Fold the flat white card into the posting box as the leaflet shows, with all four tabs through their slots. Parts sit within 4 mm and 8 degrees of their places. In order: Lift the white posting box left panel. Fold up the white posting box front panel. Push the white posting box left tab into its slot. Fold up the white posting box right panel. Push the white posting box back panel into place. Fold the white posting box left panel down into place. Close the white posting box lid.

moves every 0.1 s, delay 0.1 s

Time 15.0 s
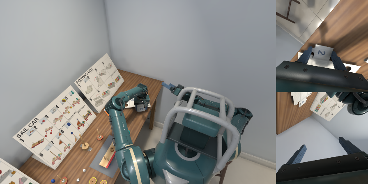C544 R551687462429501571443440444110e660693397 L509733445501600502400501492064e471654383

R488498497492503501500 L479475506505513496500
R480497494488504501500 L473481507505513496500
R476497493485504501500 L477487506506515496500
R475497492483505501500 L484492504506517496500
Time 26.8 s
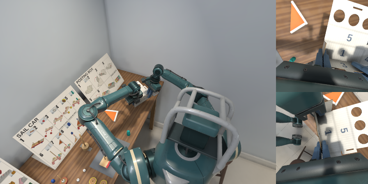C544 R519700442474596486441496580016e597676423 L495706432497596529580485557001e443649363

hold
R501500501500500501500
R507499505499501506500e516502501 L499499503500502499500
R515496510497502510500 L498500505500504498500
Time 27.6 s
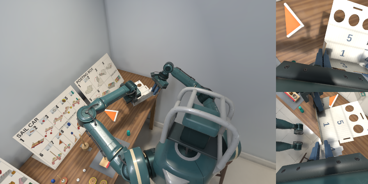C544 R530696450455587480450494586016e612679423 L493707436507595530585479548001e441653362

R529497519492510510500 L495506511501511494500
R524505517494510509500 L495506511501511494500
R515516511495509508500 L495507510501510494500
R505521506496509508500 L496507510501509494500
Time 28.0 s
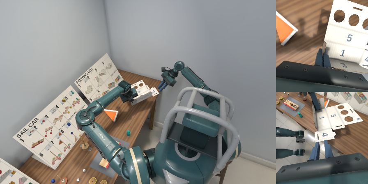C544 R540698457439577479464497593016e622685421 L491710441521593528590470532001e439659362

R493519500497507504500 L497505508501507496500
R484510497499504500500 L499503505501504497500
R481498495500502499500 L500501502
R483488495
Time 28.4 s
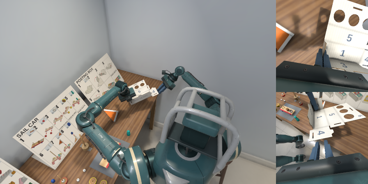C544 R534701456437575482470498595016e622689420 L490711443526592528590466527001e438662362

R486482495 L500499500500500500500
R485481495
R483483495e489488504
R482489495
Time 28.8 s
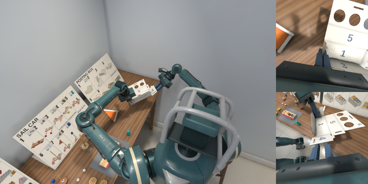C544 R528694454437575482470498595016e617685422 L490711443526592528590466527001e438662362

R482495495
R483500495
R486503496
R490503497
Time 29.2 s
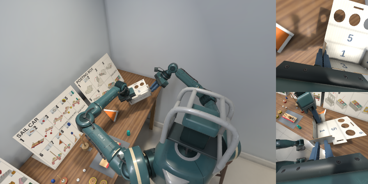C544 R522694452437575482470498595016e612684422 L490711443526592528590466527001e438662362

R495502498
R499501499 L502499501500501500500
R508499501497496502500 L502497499501502501500e501495500
R518497504494493504500 L502495497502504502500e499493497
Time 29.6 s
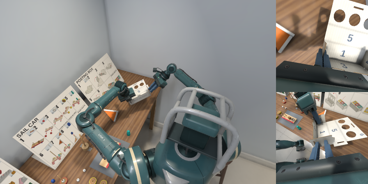C544 R522693452437575479468499595016e612684422 L490711443526592528591467526001e438661362

R525499510493492506500 L500492494503506504500
R524503513494493507500 L500489492503508505500
R519512514494494508500 L500487490504509505500
R513520513494494509500 L500487490504510506500
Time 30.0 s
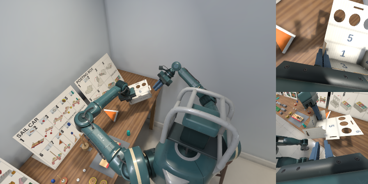C544 R532696457432564465458505590016e614687422 L490706439523593530595473513001e437658360

R502520506494494509500 L500487491504510506500
R490515498495494508500 L501488491504509505500
R478507494498498506500 L501490493504507504500
R473500494500502503500 L500493495502505503500
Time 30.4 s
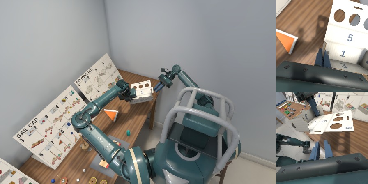C544 R529701457428555457452505587016e609691421 L491702436520592533598479501001e436656357

R477489496501502501500 L501497498
R483480497 L501499499500501500500
R487475495
R489476491e499489501
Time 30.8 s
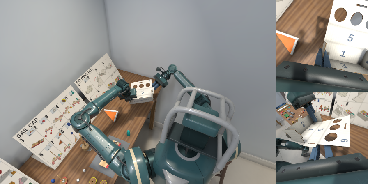C544 R521695455427555459453504588016e605689422 L491701435520592533598480499001e435655357

R489479485
R491484482 L500502500
R493491481500500501500
R494495481
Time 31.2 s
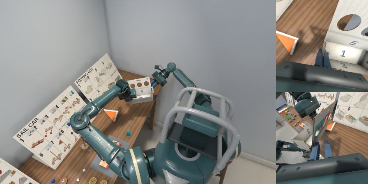C544 R517688448427555459453504588016e606688422 L491701435521592533598479498001e435655357

R497499482
R499501485
R499501489
hold
